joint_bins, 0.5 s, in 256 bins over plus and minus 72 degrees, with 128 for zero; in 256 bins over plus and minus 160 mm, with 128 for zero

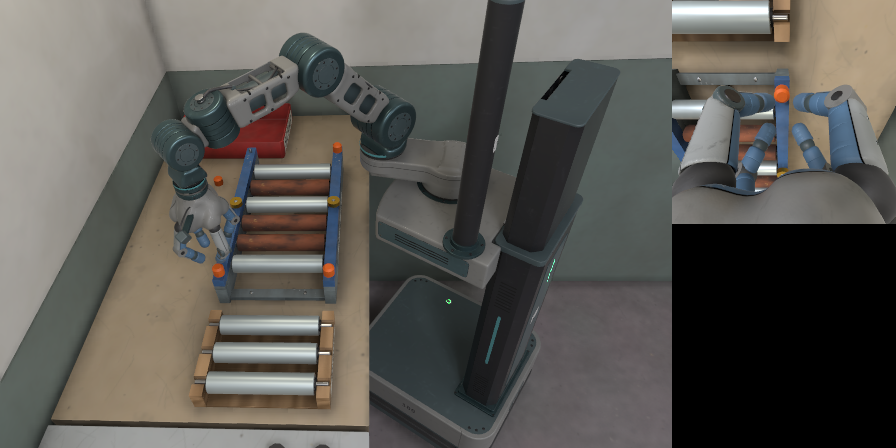R joints -21 -53 35 70 0 75 86, 338 509 148, 0 0 -100, 98 -19 0, 38, tips 0 -28 158, 29 0 157, 0 29 157, -29 0 157. Torso joints 585. Base. Camera -333 914 933, 45 -54 -71, -80 -60 -5

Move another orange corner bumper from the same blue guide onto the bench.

132 121 136 130 128 118 130 60 128 128 128 128 128 128 128 128 128 128 128 128 129 128 128 128
